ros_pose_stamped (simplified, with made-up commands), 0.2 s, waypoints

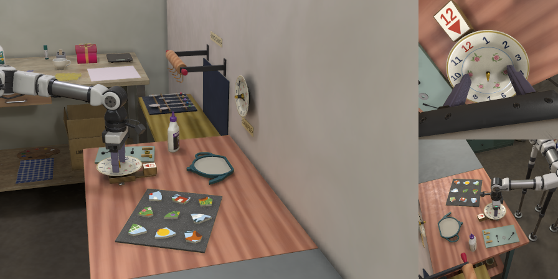R 631 226 52, 0 -1 -100, -34 -94 1, 70. Base. Camera 549 -1207 744, 24 89 -39, 97 -26 1
pose: {position: {x: 0.6307, y: 0.2258, z: 0.0516}, orientation: {x: 0.985, y: -0.170, z: -0.001, w: 0.007}}
gripper: {position: 0.0701}
base: {forward: 0.0000, left: 0.0000, turn_left: 0.000}

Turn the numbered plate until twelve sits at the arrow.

pose: {position: {x: 0.6307, y: 0.2258, z: 0.0816}, orientation: {x: 0.985, y: -0.171, z: 0.000, w: 0.009}}
gripper: {position: 0.0351}
base: {forward: 0.0000, left: 0.0001, turn_left: 0.000}
